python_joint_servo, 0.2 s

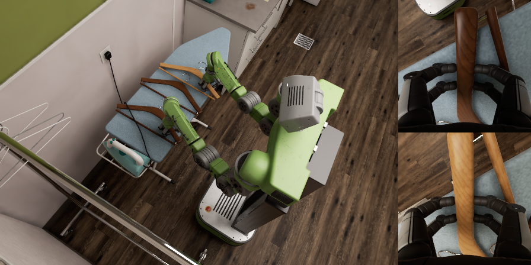R joints 21 0 71 35 130 133 47, 523 -372 879, 0 0 -100, 47 88 0, 25, tips 18 -22 129, 18 20 129, -18 21 129, -18 -21 129. L joints -21 13 48 48 125 141 29, 549 12 878, -1 0 -100, 46 89 -1, 25, tips 18 21 129, 18 -20 129, -18 -20 129, -18 22 129. Torso joints 690. Camera 154 625 2257, 16 -44 -88, -85 -51 10
right.servo_j([0.373, -0.002, 1.235, 0.608, 2.277, 2.329, 0.823])
right.gripper.move(0.025)
right.move_thumb(0.018, -0.022, 0.129)
right.move_index(0.018, 0.020, 0.129)
right.move_middle(-0.018, 0.021, 0.129)
right.move_ring(-0.018, -0.021, 0.129)
left.servo_j([-0.375, 0.227, 0.840, 0.846, 2.188, 2.467, 0.508])
left.gripper.move(0.025)
left.move_thumb(0.018, 0.021, 0.129)
left.move_index(0.018, -0.020, 0.129)
left.move_middle(-0.018, -0.020, 0.129)
left.move_ring(-0.018, 0.022, 0.129)
torso.move(0.690)

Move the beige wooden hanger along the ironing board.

right.servo_j([0.375, -0.002, 1.282, 0.590, 2.247, 2.379, 0.787])
right.gripper.move(0.010)
right.move_thumb(0.018, -0.007, 0.121)
right.move_index(0.018, -0.005, 0.114)
right.move_middle(-0.018, -0.005, 0.114)
right.move_ring(-0.018, 0.005, 0.114)
left.servo_j([-0.388, 0.193, 0.912, 0.841, 2.138, 2.531, 0.470])
left.gripper.move(0.009)
left.move_thumb(0.018, 0.005, 0.120)
left.move_index(0.018, 0.006, 0.113)
left.move_middle(-0.018, 0.006, 0.112)
left.move_ring(-0.018, -0.005, 0.113)
